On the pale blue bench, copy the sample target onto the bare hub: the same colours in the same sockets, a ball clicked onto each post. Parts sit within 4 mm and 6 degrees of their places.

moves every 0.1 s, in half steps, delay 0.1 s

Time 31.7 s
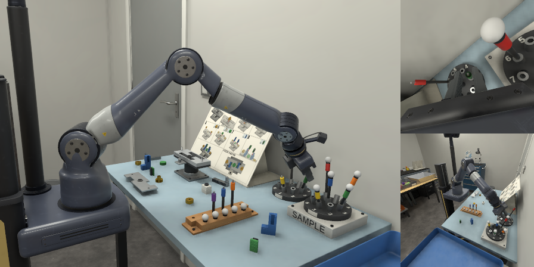C514 R589598508548579539527529408024e488513483

R424464462494488494500
R408478461492486494500
R402488461490486493500
R402492461490486493500
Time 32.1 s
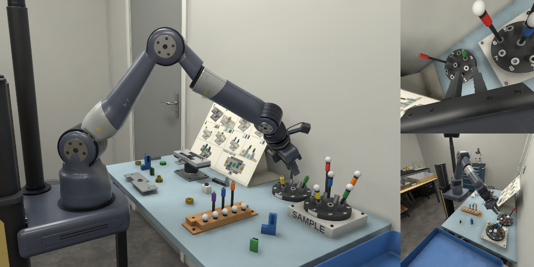C514 R572592500548579539536522410024e477501480

R400492461490484495500
R402494463490484495500
R402496461490486495500
R402496461490486495500
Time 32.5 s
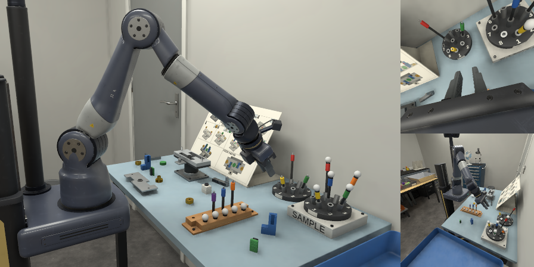C514 R550591491548579538547513413024e462490476

R400496463490484495500
R402500463490484495500
R408508465492486496500
R416514468492488496500
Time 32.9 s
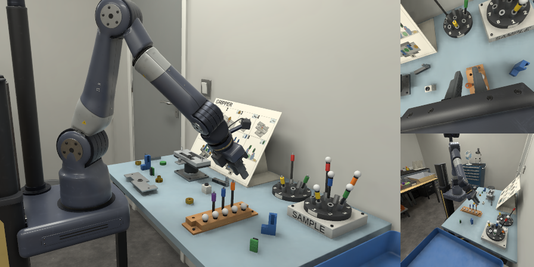C514 R529591483548580537557504418024e447484474

R445524479494492496500
R473532489
R494522496
R498508498
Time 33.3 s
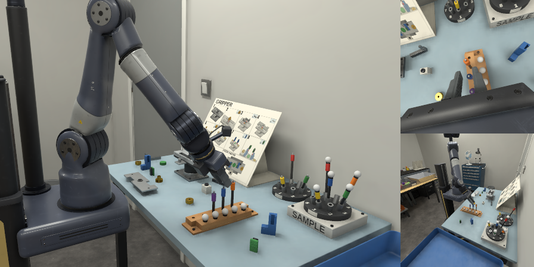C514 R519596479548580537561500421024e443482473

hold
hold
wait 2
R502500502
R502500502500498500500
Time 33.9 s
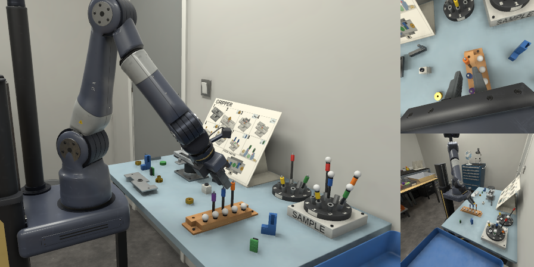C514 R518597479548580537561500421024e443483472

hold
hold
R500516500
R500532500498500498500
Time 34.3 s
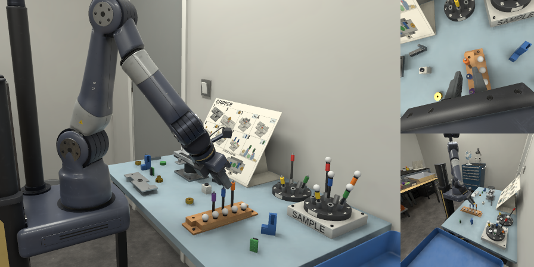C514 R519597479547580537562500421024e444483472

R498536500
R498530498
R498518498
hold
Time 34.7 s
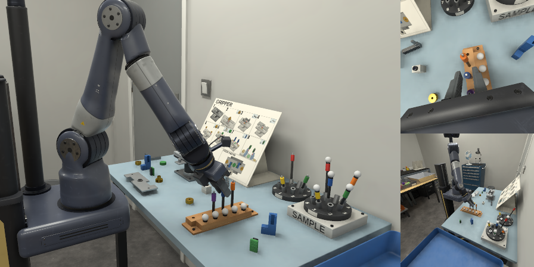C514 R519603479548580537562499421024e450485470

hold
hold
R500500500500502500476
hold
hold
